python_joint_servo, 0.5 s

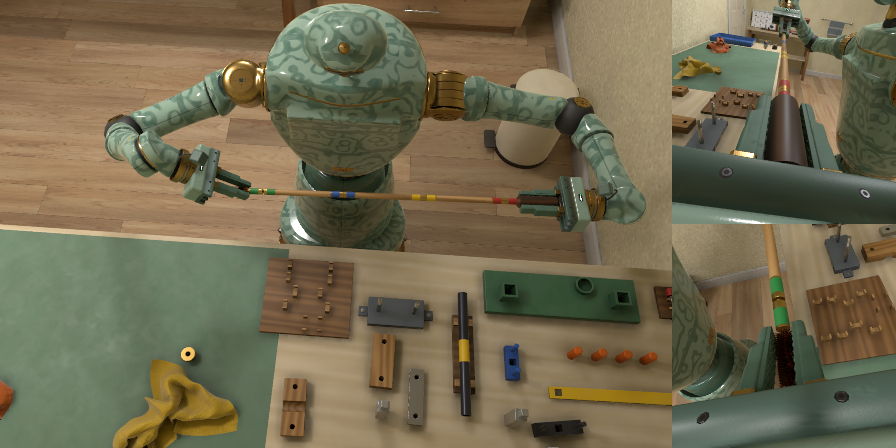R joints 76 65 -24 119 -79 99 -63, 430 -200 251, -1 83 -56, 100 1 1, 16. L joints -6 82 37 90 -47 115 60, 420 398 258, 2 -100 -2, -100 -1 -8, 25. Torso joints 163. Base. Camera 1042 39 1295, -46 -3 -89, -7 100 0
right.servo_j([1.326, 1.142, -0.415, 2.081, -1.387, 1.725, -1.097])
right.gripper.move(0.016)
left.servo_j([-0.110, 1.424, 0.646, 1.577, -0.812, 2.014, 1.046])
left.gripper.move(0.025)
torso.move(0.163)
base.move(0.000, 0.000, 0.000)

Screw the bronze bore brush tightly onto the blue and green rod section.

right.servo_j([1.327, 1.141, -0.414, 2.084, -1.387, 1.721, -1.089])
right.gripper.move(0.000)
left.servo_j([0.071, 1.367, 0.529, 1.586, -0.853, 2.016, -0.060])
left.gripper.move(0.000)
